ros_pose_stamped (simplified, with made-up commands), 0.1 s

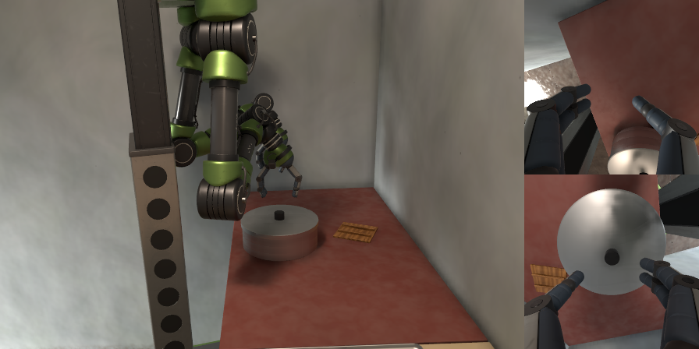R 245 -64 976, 0 3 -100, -90 44 1, 79, tips 0 -48 145, 12 47 147, -12 47 147. L 313 249 964, -14 11 -98, 81 -56 -18, 58, tips 0 38 145, 12 -37 147, -12 -37 147. Base. Camera -135 -1310 1448, 24 92 -30, 96 -26 -3
right_pose: {position: {x: 0.2452, y: -0.0643, z: 0.9761}, orientation: {x: -0.527, y: 0.850, z: 0.011, w: 0.009}}
right_gripper: {position: 0.0786}
right_thumb: {thumb_x: 0.0000, thumb_y: -0.0484, thumb_z: 0.1453}
right_index: {index_x: 0.0115, index_y: 0.0472, index_z: 0.1466}
right_middle: {middle_x: -0.0115, middle_y: 0.0474, middle_z: 0.1470}
left_pose: {position: {x: 0.3131, y: 0.2488, z: 0.9639}, orientation: {x: -0.883, y: -0.461, z: 0.036, w: 0.082}}
left_gripper: {position: 0.0583}
left_thumb: {thumb_x: 0.0000, thumb_y: 0.0385, thumb_z: 0.1452}
left_index: {index_x: 0.0115, index_y: -0.0370, index_z: 0.1466}
left_middle: {middle_x: -0.0115, middle_y: -0.0369, middle_z: 0.1466}
base: {forward: 0.0000, left: 0.0000, turn_left: 0.000}

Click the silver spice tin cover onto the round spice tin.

right_pose: {position: {x: 0.2444, y: -0.0642, z: 1.0038}, orientation: {x: -0.527, y: 0.850, z: 0.010, w: 0.006}}
right_gripper: {position: 0.0792}
right_thumb: {thumb_x: 0.0000, thumb_y: -0.0488, thumb_z: 0.1452}
right_index: {index_x: 0.0115, index_y: 0.0477, index_z: 0.1466}
right_middle: {middle_x: -0.0115, middle_y: 0.0479, middle_z: 0.1470}
left_pose: {position: {x: 0.3132, y: 0.2489, z: 0.9638}, orientation: {x: -0.883, y: -0.461, z: 0.036, w: 0.082}}
left_gripper: {position: 0.0589}
left_thumb: {thumb_x: 0.0000, thumb_y: 0.0387, thumb_z: 0.1452}
left_index: {index_x: 0.0115, index_y: -0.0367, index_z: 0.1467}
left_middle: {middle_x: -0.0115, middle_y: -0.0373, middle_z: 0.1466}
base: {forward: -0.0001, left: 0.0000, turn_left: 0.000}
